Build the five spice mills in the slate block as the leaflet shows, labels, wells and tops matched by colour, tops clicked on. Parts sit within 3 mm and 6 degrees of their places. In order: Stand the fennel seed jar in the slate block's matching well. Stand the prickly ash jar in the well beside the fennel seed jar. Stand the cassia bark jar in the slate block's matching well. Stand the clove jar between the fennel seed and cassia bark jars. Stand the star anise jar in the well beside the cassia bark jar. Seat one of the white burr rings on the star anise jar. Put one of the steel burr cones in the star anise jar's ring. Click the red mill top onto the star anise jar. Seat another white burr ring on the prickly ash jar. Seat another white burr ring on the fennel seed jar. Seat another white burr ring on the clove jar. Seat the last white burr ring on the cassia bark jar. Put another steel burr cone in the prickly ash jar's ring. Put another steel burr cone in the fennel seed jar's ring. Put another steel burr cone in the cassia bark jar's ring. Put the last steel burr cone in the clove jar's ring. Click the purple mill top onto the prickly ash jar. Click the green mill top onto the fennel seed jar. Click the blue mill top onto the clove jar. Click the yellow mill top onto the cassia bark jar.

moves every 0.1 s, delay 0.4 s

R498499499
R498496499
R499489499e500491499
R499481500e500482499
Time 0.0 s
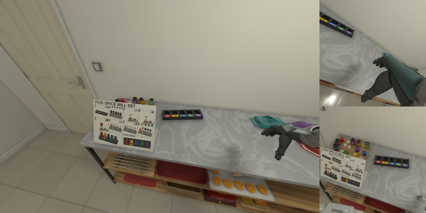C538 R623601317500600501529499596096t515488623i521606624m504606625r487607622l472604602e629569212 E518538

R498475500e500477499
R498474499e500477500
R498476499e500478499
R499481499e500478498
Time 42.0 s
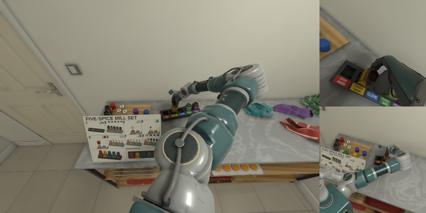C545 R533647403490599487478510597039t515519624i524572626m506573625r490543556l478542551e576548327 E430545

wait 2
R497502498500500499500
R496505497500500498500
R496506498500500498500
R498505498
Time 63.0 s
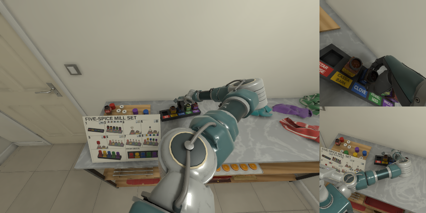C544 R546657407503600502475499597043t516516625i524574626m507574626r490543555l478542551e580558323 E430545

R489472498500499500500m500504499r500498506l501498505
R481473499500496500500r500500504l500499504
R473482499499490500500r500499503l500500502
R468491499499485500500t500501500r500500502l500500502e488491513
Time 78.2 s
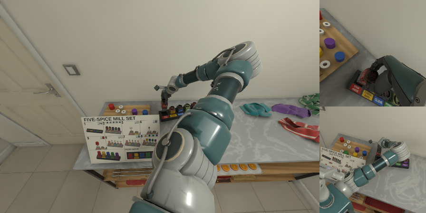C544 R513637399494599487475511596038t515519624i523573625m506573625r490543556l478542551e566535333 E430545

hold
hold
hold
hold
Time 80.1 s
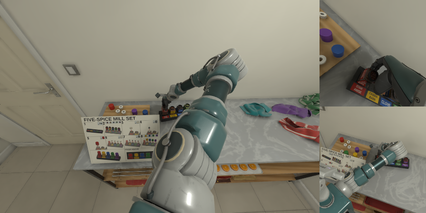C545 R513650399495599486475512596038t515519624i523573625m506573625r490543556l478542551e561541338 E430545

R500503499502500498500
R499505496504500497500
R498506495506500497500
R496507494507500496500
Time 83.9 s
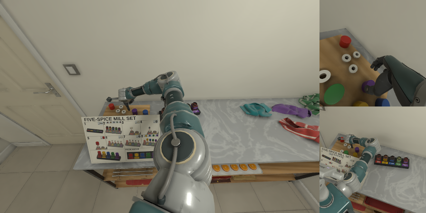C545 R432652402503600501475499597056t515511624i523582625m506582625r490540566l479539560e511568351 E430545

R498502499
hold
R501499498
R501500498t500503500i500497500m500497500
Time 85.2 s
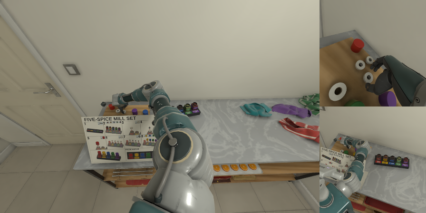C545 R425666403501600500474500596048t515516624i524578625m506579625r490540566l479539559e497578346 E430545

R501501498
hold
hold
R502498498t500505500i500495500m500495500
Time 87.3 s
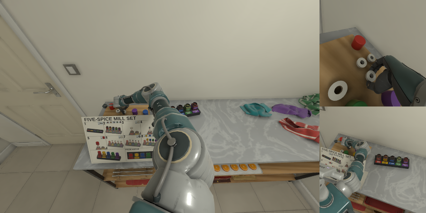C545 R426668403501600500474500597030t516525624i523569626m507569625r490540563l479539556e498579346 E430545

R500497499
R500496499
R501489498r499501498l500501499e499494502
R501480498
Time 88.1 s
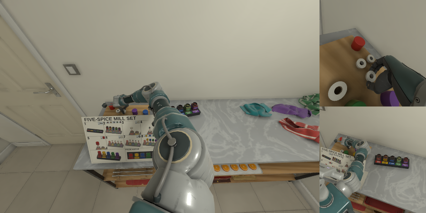C545 R425663403501600500474500597029t515524624i524568625m506568625r490541557l479541552e499576347 E430545

R550483496496497499500
R556487495496497500500
R556489494496497499500
R556490494496497499500
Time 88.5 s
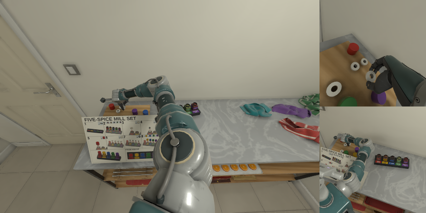C545 R431652402501600500474500596029t515524624i524568625m506568625r490543556l478542551e512568351 E430545

R555490495496497499500
R556491495496497499500
R557493494496497499500
R557494494496497499500e538484485
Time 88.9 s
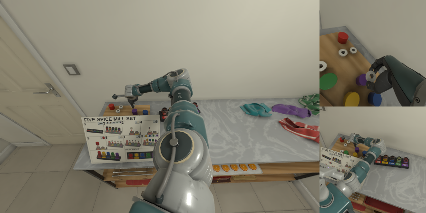C545 R457646401502600495469506595029t515524624i524568625m506568625r490543556l478542551e533561350 E430545

R556495495496496499500e536485482
R556495495496497500500e532486482
R555496495496497499500e528485482
R550497494496497499500
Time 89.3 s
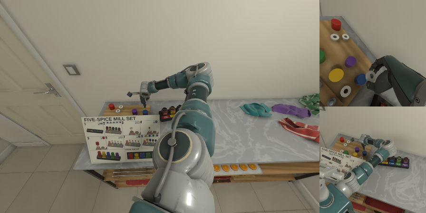C545 R478644400504599490465510593029t515524624i524568625m506568625r490543556l478542551e551552344 E430545

R541500495497497499500
R529505496
R516506498
hold
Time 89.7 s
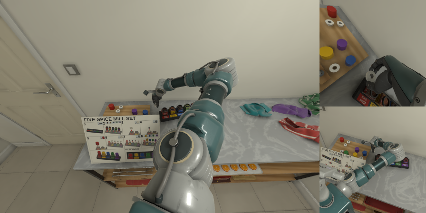C545 R504642398506599485460516590029t515524624i524568625m506568625r490543556l478542551e564546337 E430545

R500500499
hold
hold
hold
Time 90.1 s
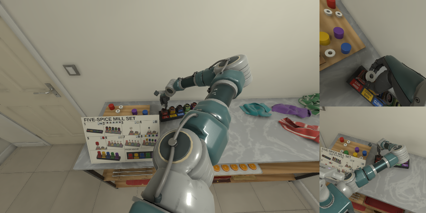C545 R512644398506598484459518590029t515524624i524568625m506568625r490543556l478542551e566544335 E430545

R499500498
R498501498
hold
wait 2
R499502498
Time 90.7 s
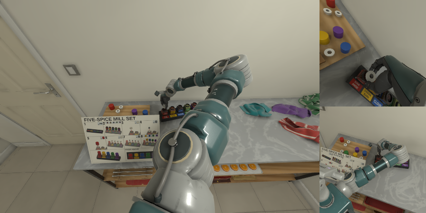C545 R512644398506598483459518590029t515524624i524568625m506568625r490543556l478542551e566544335 E430545

R499505497501500501500
R499506497
R499506498
R499505499
R499503499
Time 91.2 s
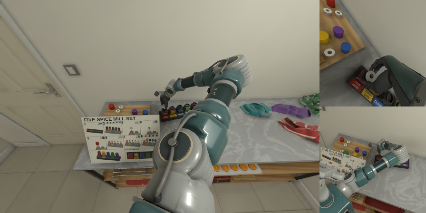C545 R512645398506599484459517590029t515524624i524568625m506568625r490543556l478542551e566544335 E430545

R499502499
R499501500
R499500501
R499500501501500500500
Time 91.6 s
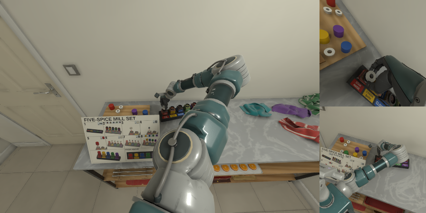C545 R512647398506599484459517590029t515524624i524568625m506568625r490543556l478542551e565545336 E430545

R499501499503500500500
R500502497506500502500
R501502497508500503500
R501502496508500504500
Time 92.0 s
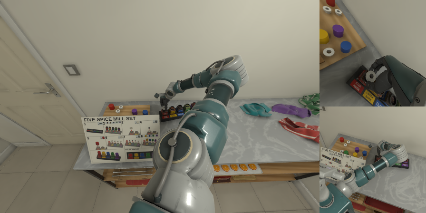C545 R511648399505599485459516590029t515524624i524568625m506568625r490543556l478542551e564545336 E430545

R501503495508500504500
R501503495507500503500
R500501496
hold
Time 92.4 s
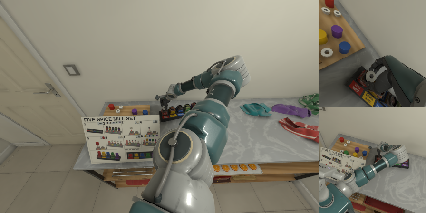C544 R512649398502600494458506591029t515524624i524568625m506568625r490543556l478542551e567546335 E430545

hold
Rt500509498i499496499m501496499
R499499498t500503500i500499500m500499500
Rt500499500i500501500m500501500
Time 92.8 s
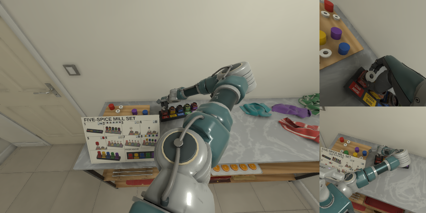C544 R512650397499600500458499591029t515524624i524568625m506568625r490543556l478542551e570549332 E430545

R499497498t500499500i500501500
R498488498t500498500i500502500m500502500
R495480496500499500500t500498500i500503500m500502500
R492481494499495498500t500495500i500506500m500506500r500499501l500499501
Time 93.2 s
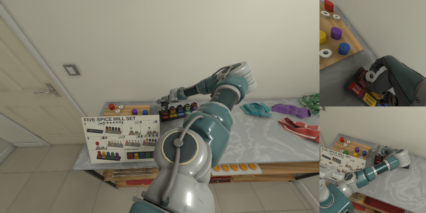C545 R512650397499600500458500591032t515522625i524569625m506569625r490543556l478542551e570549332 E430545

R489487493498490497500m500506500r500499502
R489494494496486496500r500498506l501498505
R491498495495483495500i500502500r500499504l501499504
R491499495496482495500i500501500r500497504
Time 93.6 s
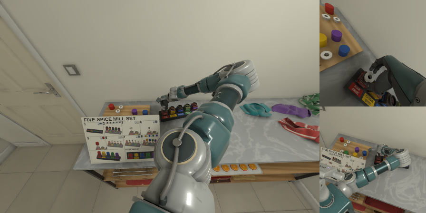C544 R510643396500600500456500590038t515519625i524573625m506572625r490543556l478541551e571544331 E430545

R490498493496483495500r500499505l500500502
R488498491496483495500
R486499490496482495500l500500502
R485499491496482495500l500500502
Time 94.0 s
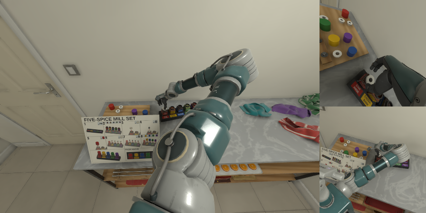C545 R507642394508600495437508577045t515517624i524577625m506577625r490540562l479540555e564537335 E430545

R484500490496482495500
R483501490496482495500
R482502489496483495500l501500501
R481503488498483499500
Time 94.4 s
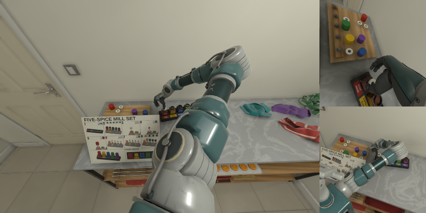C544 R502641391517598493420518558045t515516624i524577625m506577625r490540566l478540558e562540337 E430545

R481504487499483503500
R482505486499483506500
R481506486499483507500
R479507486500483507500
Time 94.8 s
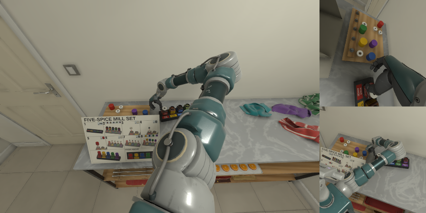C545 R496642388524597493411525537045t515516624i524577625m506577625r490540566l479540559e559545340 E430545

R478509485500483507500
R477510484499483507500
R477509484499482507500
R478508485500482507500
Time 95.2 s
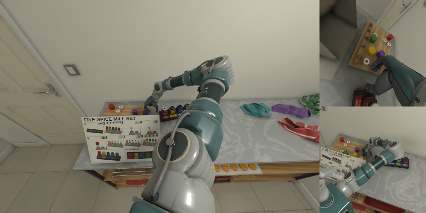C545 R487645383518598498403518513045t515516624i524577625m506577625r490540566l479540559e556548342 E430545

R480508486500483507500
R485507489499485507500
R488506491499487506500
R490509492500492503500
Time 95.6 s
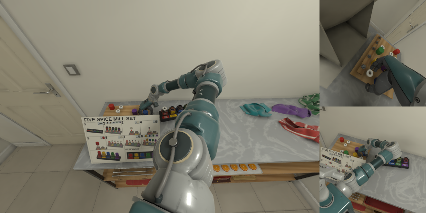C545 R476650376507600501402507484045t515516624i524577625m506577625r490540566l479540559e551553344 E430545

R490512492
R494508494
hold
R501499498
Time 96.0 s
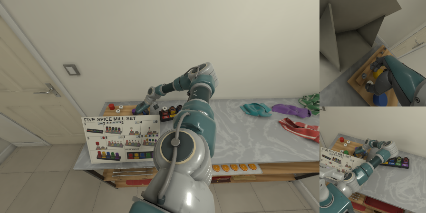C545 R470653372499600500406499467045t515516624i524577625m506577625r490540566l479540559e546556347 E430545

hold
hold
hold
hold
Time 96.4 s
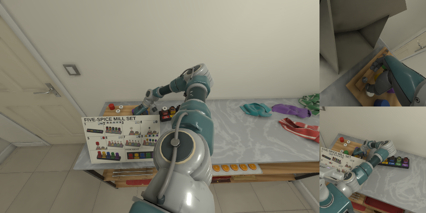C545 R468656371499600500406500466045t515516624i524577625m506577625r490540566l479540559e544557347 E430545

R501498499
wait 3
R501509500500500501500t500505500i500495500m500495500
R502518502499500501500i500490500
R502521501t500505500i500495500m500495500
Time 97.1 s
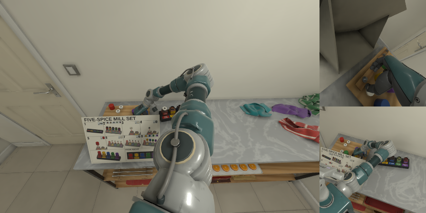C545 R468656371499600500406500466045t515516624i524577625m506577625r490540566l479540559e544557347 E430545

R500518500t500505500i500495500m500495500
R500511498t500504500m500495500
R501503498t500502500i500499500m500499500
Rt501505499i500498499m500498499
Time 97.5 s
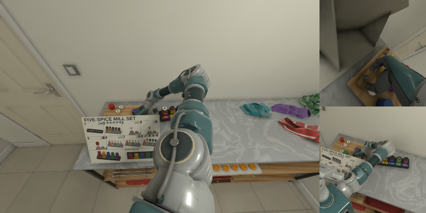C545 R469662372499600499406499466034t515521625i524569625m506572625r490540566l479540559e540559348 E430545

Rt500502500i500499500m500499500
Rt500503499i500499500m500498499
Rt500503500i500497500m500496500
R500500498t500504500i500496500m500496500
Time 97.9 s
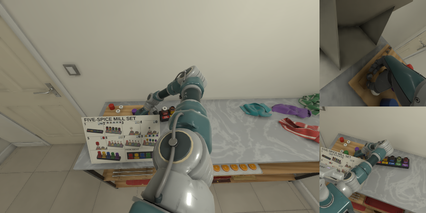C545 R469665372499600499406499466027t515525624i524567625m506568625r490540566l479540559e538560349 E430545

Ri500496500m500496500
Rt500503500i500496500m500496500
Rt500503500i500496500m500496500
Rt500504500i500496500m500496500
Ri500496500m500496500
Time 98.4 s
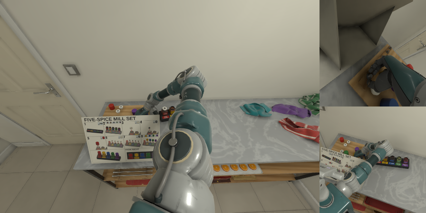C545 R469665372499600499406499466017t515530624i524562625m506563625r490540566l479540559e538560349 E430545

Rt500504500i500496500m500496500
Rt500504500i500495500m500496500
Rt500499500i500495500m500501500
Rt500504499i499499499m500499499
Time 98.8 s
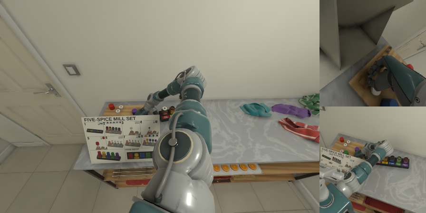C545 R469665372499600499406499466009t515534624i524558625m506558625r490540566l479540559e538560349 E430545

Rt501510497i499498498m500496498r500501498l500500498
Rr500500497
Rt501508497r500500497l500500497
Ri499495499m500495498r500500497
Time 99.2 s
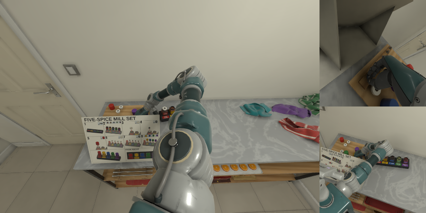C545 R469665372499600499406499466006t515534625i524554626m506557625r490540566l479540559e538560349 E430545

Rr500500497l501501498
Rt500508498r500500497l501501498
Rr500500497l500501498
R501498499t500509497m500495498l500500498
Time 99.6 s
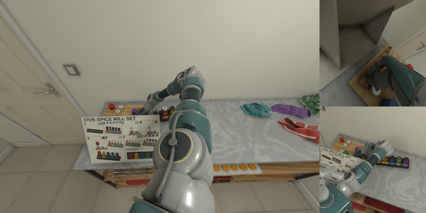C545 R469665372499600499406499466004t516537624i524556625m506556625r490540562l479540556e538560349 E430545

R501497499t500510497r500501497l500500498
R500497499l500501498
R500497498i499495498m499494497
R500496498r499501499l500501499
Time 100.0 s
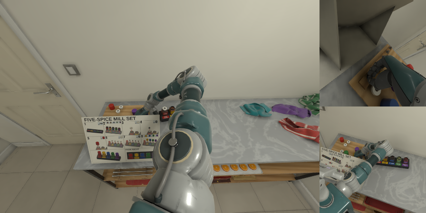C545 R469665372499600499406499466004t516536624i524555625m506556625r490540559l479541554e538560349 E430545

R501495498t501510497
R501492499r500502499
R502484500
R503477502t501511496m500494497
